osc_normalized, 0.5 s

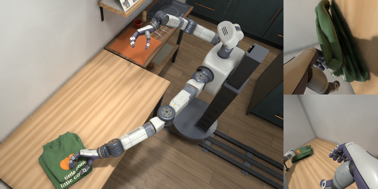R 445 371 1112, -43 70 -57, 79 60 13, 62, tips 15 8 124, 21 86 125, 4 85 125, -13 86 122, -28 88 109. L 250 1058 869, -8 91 -42, -99 -12 -6, 42, tips 15 -18 124, 21 -75 125, 4 -75 125, -12 -77 122, -28 -79 109. Base. Camera -101 1078 1917, 32 -46 -83, -76 -65 7

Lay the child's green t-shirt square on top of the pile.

[0.000, 0.000, 0.000, 0.000, 0.000, 0.000, -0.31, 0.000, 0.000, 0.000, 0.000, 0.000, 0.000, 0.000, 0.000, 0.000, 0.000, 0.000, 0.000, 0.000, 0.000, 0.000, -0.001, -0.003, -0.055, 0.000, -0.001, 0.014, 0.11, 0.000, 0.000, 0.000, 0.000, 0.000, 0.000, 0.000, 0.000, 0.000, 0.000, 0.000, 0.000, 0.000, 0.000, 0.000, 0.000, 0.000, 0.000]
